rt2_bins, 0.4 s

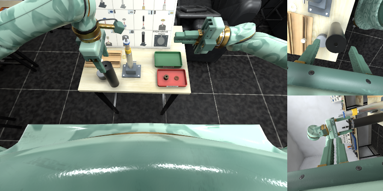R 461 -118 1027, 1 100 -1, -1 -1 -100, 7. L 414 152 957, 0 0 -100, -100 2 0, 66. Base. Head 0 69. Camera 132 0 1322, 36 0 -93, 0 -100 0

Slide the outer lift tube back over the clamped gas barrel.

0 128 128 128 128 128 128 235 127 129 114 128 128 128 103 128 128 128 128 128
